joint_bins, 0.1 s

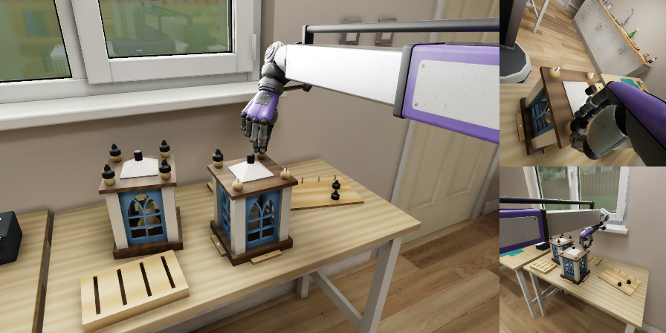R joints 1 86 324 30 -109 -131, 776 65 231, 5 5 -100, -68 74 0, 21, tips 15 29 122, 24 65 123, 7 64 123, -8 32 78, -18 33 71. Torso joints 708. Base. Camera 84 392 550, 82 -35 -44, -39 -92 1

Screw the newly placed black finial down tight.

128 128 127 129 130 133 15 128 130 128 128 131 129 128 130 127 128 128 128 128 128 128 128 128 128 128
